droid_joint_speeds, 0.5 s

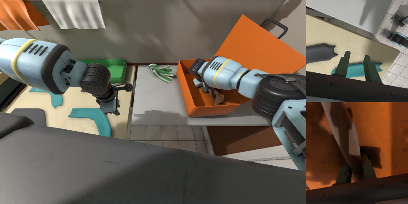R joints 108 12 -113 50 63 -86 -147, 663 -275 809, 16 -63 -76, -19 74 -65, 22. L joints 135 49 -124 132 83 -68 9, 381 216 880, 6 2 -100, -95 -29 -6, 31. Torso joints 414. Base. Head 9 57. Camera 179 11 1307, 53 9 -84, 16 -99 0

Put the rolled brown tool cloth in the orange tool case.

[0.00, 0.01, 0.00, 0.01, 0.00, 0.00, -0.01, 0.84, 0.00, 0.00, 0.00, 0.00, 0.00, 0.00, 0.00, 0.72, 0.000, 0.000, 0.000, 0.000, 0.00, 0.00]
